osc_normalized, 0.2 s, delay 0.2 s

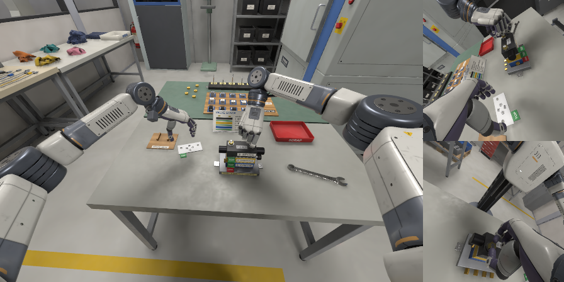R 552 -171 125, 2 1 -100, -94 33 -1, 5, tips 18 33 106, 19 61 108, 6 45 63, -10 43 56, -22 42 51. L 621 95 111, 0 0 -100, -33 94 0, 70, tips 15 -4 125, 21 -90 126, 4 -90 125, -12 -90 122, -27 -91 109. Base. Head -2 43. Camera 132 -3 533, 73 -3 -68, -4 -100 0

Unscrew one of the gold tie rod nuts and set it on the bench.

[-0.001, 0.001, 0.005, -0.013, 0.010, 0.217, 0.97, 0.002, -0.021, 0.016, -0.006, 0.024, 0.013, 0.000, 0.000, 0.000, 0.000, 0.000, 0.000, 0.000, 0.000, 0.000, 0.000, 0.000, 0.000, 0.000, 0.000, 0.000, -0.47, 0.000, 0.000, 0.000, 0.000, 0.000, 0.000, 0.000, 0.000, 0.000, 0.000, 0.000, 0.000, 0.000, 0.000, 0.000, 0.000, 0.000, 0.000, 0.000, 0.000]
